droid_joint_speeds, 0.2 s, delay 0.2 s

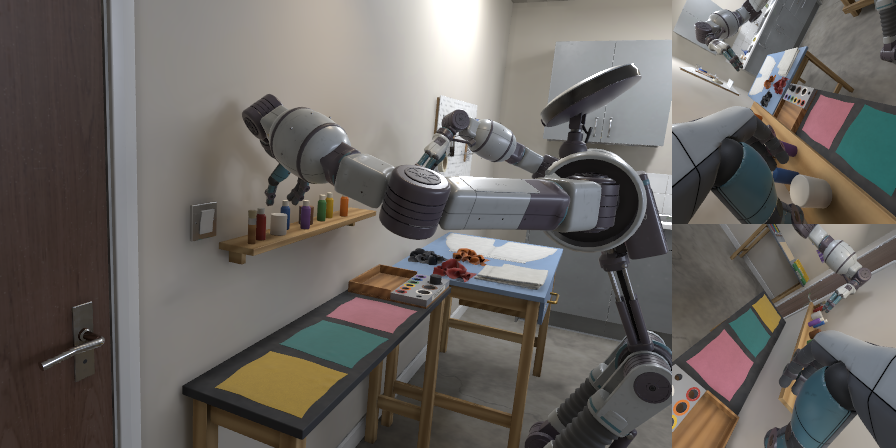R joints 108 76 -63 112 115 -72 -60, 626 -335 1262, 42 0 -91, 1 100 0, 58, tips 21 18 153, 30 97 154, 6 97 154. L joints 111 56 -69 75 122 -88 -94, 787 371 1233, 37 -14 -92, 32 95 -1, 58, tips 21 -19 153, 30 -97 154, 6 -97 154. Torso joints 488. Base. Camera 51 1520 1437, 44 -88 -19, -89 -46 6

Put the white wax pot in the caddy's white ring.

[0.00, 0.00, 0.00, 0.00, 0.00, 0.00, 0.00, 0.50, 0.000, 0.000, 0.000, 0.000, 0.000, 0.000, 0.000, 0.000, 0.000, 0.00, 0.00, 0.00, 0.00, 0.00, 0.00, -0.01, 0.52, 0.000, 0.000, 0.000, 0.000, 0.000, 0.000, 0.000, 0.000, 0.000, 0.000, 0.000, 0.000, 0.00]
